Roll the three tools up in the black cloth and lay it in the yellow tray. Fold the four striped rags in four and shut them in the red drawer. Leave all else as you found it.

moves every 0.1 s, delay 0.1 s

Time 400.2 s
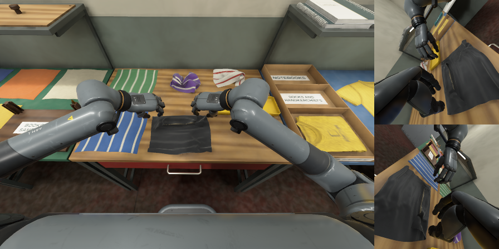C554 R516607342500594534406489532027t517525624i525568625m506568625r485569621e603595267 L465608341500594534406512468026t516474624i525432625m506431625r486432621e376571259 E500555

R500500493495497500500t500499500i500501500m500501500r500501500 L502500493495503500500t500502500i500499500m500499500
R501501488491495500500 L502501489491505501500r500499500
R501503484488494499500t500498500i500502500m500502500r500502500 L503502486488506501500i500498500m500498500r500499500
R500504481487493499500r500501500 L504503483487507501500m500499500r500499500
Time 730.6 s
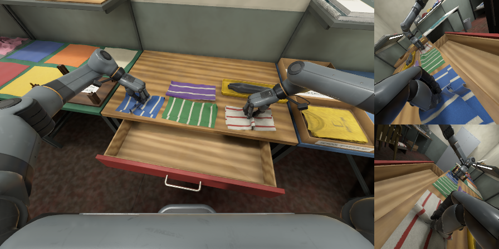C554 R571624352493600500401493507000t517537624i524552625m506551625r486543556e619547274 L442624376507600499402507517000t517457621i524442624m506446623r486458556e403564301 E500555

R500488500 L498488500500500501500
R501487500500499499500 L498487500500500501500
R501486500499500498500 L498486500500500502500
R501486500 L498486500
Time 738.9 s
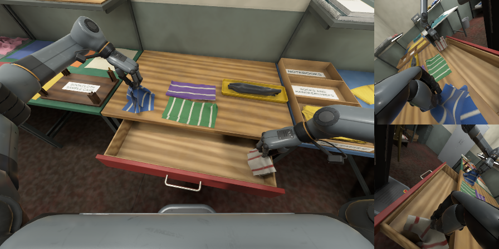C554 R574623306505600499402505517000t517537624i524551625m506550625r486543556e622521241 L440601376500600500402500517000t517457621i524442624m506446623r486458556e399552300 E500555

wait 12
R500500500
hold
hold
R499502500500500498500
R499503500500500497500
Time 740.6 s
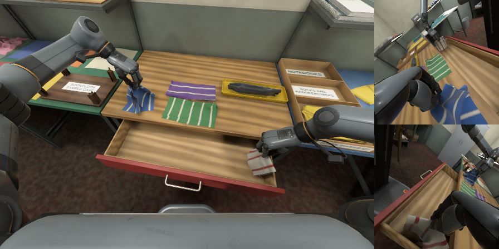C554 R574624306505600499402505517000t517537624i524551625m506550625r486543556e622521241 L440601376500600500402500517000t517457621i524442624m506446623r486458556e399552300 E500555

R498506500499500495500
R497508500498500493500
R495510500498500492500
R493510501499500491500
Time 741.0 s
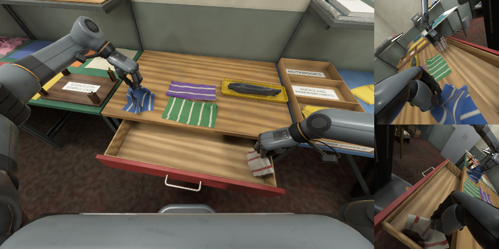C554 R573626306513599497402513517000t517537624i524551625m506550625r486543556e623523243 L440601376500600500402500517000t517457621i524442624m506446623r486458556e399552300 E500555

R491510501499500491500
R490509501499500492500
R489509501500500493500
R489509501500500493500
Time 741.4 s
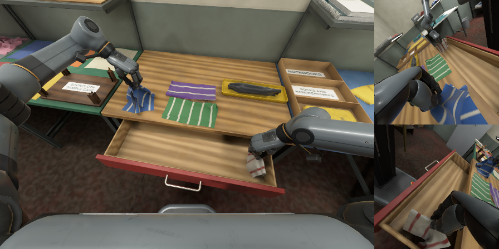C554 R570631307527596495405527517000t517537624i524551625m506550624r486543556e624530249 L440601376500600500402500517000t517457621i524442624m506446623r486458556e399552300 E500555

R488508502500500494500
R487508502499500495500
R488508501499500495500
R489509501499500495500
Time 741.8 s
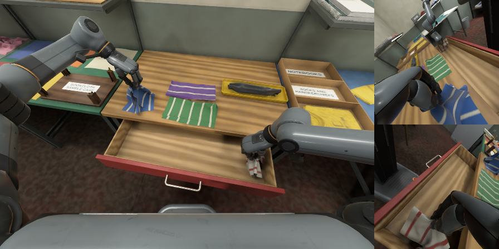C554 R565634308534594494408535516000t517537624i524551625m506550624r486543556e625536254 L440601376500600500402500517000t517457621i524442624m506446623r486458556e399552300 E500555

R489510502499500495500
R489510502500500495500
R489510502500500495500
R489510501499500496500
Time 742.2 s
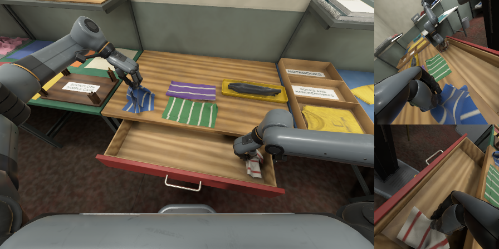C554 R560639308541591492411542516000t517537624i524551625m506550624r486543556e624545260 L440601376500600500402500517000t517457621i524442624m506446623r486458556e399552300 E500555

R490510501499500496500
R490510502500500496500
R490510502500499496500
R490510501500499496500
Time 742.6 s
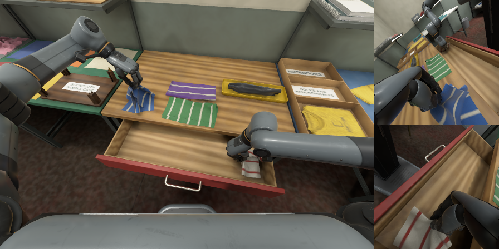C554 R556643309547588491414548516000t517537624i524551625m506550624r486543556e622553266 L440601376500600500402500517000t517457621i524442624m506446623r486458556e399552300 E500555

R490510501499500497500
R490510502499500497500
R491511502500500497500
R491511502500500497500
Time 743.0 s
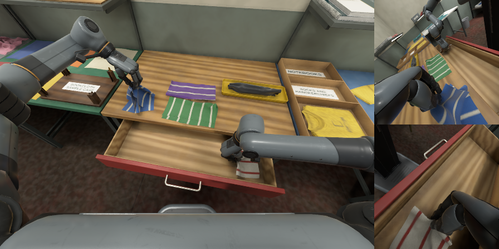C554 R552648310552585490416553514000t517537624i524551625m506550624r486543556e619561272 L440601376500600500402500517000t517457621i524442624m506446623r486458556e399552300 E500555

R491510501500500497500
R492509501500500497500
R494508501
R496506500
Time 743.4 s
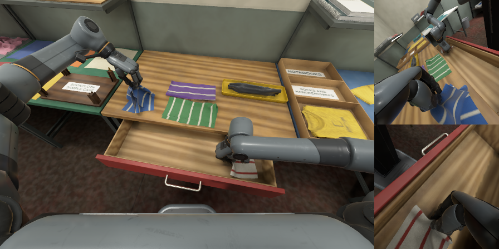C554 R548652311556582490419557514000t517537624i524551625m506550624r486543556e615567276 L440601376500600500402500517000t517457621i524442624m506446623r486458556e399552300 E500555

R498502500
R499500500
hold
hold
hold
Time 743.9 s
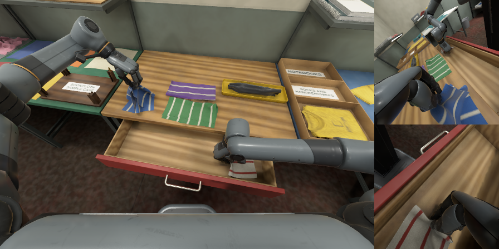C554 R547654311556582490419557514000t517537624i524551625m506550624r486543556e614568277 L440601376500600500402500517000t517457621i524442624m506446623r486458556e399552300 E500555

hold
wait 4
Rt502522492i499489496m500492496
Rt501514496i500497499m500498498r500498504
Rt500504498i500502499m500504499r500496507
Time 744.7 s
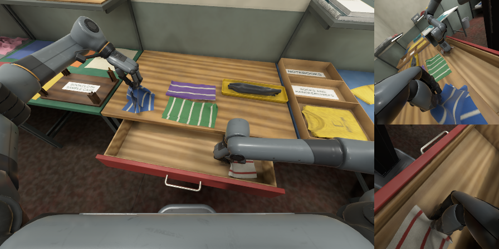C554 R547654311556582490419557514000t517537624i524551625m506550624r486543556e614568277 L440601376500600500402500517000t517457621i524442624m506446623r486458556e399552300 E500555

Rt500500499i501507500m500506500r500499507
Ri501507500r500500506
Ri500503499m500503501r500500504
Rt500498500i500501499m500503500
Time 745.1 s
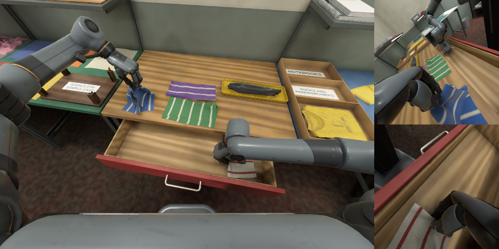C554 R547654311556582490419557514003t516538623i524558625m506556624r487541565e614568277 L440601376500600500402500517000t517457621i524442624m506446623r486458556e399552300 E500555

Rm500502500
R499500500t500496500i500502500m500503500
hold
R499500500t500495500i500504500m500504500
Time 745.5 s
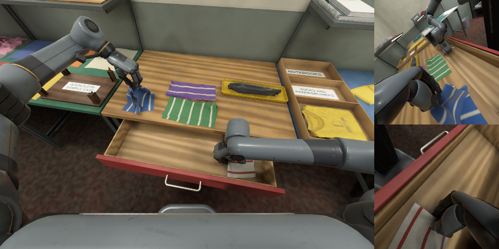C554 R547654311556582490419557514007t516535623i525559624m506559625r487540567e614568277 L440601376500600500402500517000t517457621i524442624m506446623r486458556e399552300 E500555

R499500500
R499500500t500496500i500505500m500505500
R498499501m500503500
R497499501t500495500i500504500m500504500
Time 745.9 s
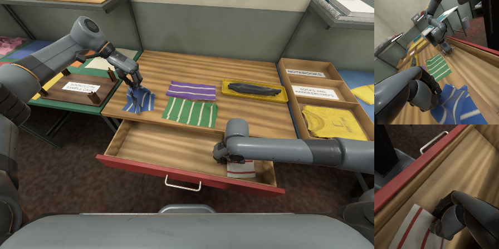C554 R546654311556582490419557514016t516530623i525563624m506563625r487540567e614569277 L440601376500600500402500517000t517457621i524442624m506446623r486458556e399552300 E500555

R497499500m500503500
R497498500t500495500i500504500m500505500
R496498500
R494497501t501496500i500504500m500504500
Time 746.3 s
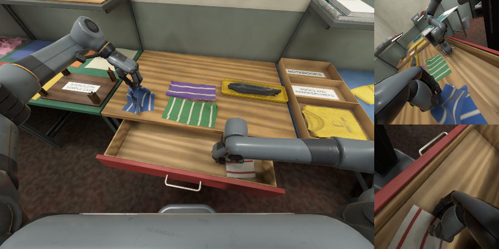C554 R545653311556582490419557514026t516525623i525568624m506568625r487540567e614569278 L440601376500600500402500517000t517457621i524442624m506446623r486458556e399552300 E500555

R493497501
R492496501t500497500i500503500m500503500
R490496502500500501500
R488495502500500503500t500497500i500503500m500502500
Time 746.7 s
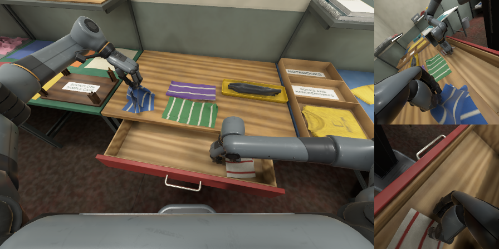C554 R542652311556582490419557514034t517522623i526572624m506572625r487540567e612570280 L440601376500600500402500517000t517457621i524442624m506446623r486458556e399552300 E500555

R488494502501500504500
R488491502501500505500t500497500i500502500m500502500
R489487502501500506500
R490482502501500507500t500498500i500502500m500502500
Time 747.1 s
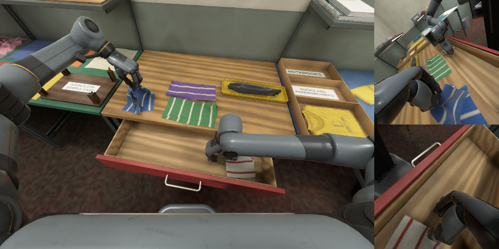C554 R537649313551585491416552515039t517519623i526575624m506575625r487540567e611571281 L440601376500600500402500517000t517457621i524442624m506446623r486458556e399552300 E500555

R492479502501500508500
R494477503501500508500t500499500m500502500
R496477503501500508500i500501500m500501500
R497480502501500507500
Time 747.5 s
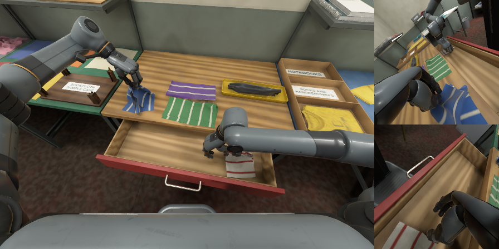C554 R533640314541591493411542516043t517517623i526577624m506577625r487540567e614566279 L440601376500600500402500517000t517457621i524442624m506446623r486458556e399552300 E500555

R498485501501500505500
R499491501
R500496501500500501500
hold
